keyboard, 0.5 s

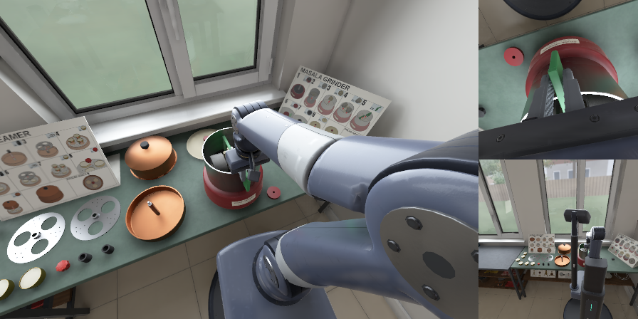R 22 487 311, -1 100 2, -92 0 -38, 15. Base. Camera 719, 0 79 61, 100 0 0

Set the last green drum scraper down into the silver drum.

> d1 r12 x15
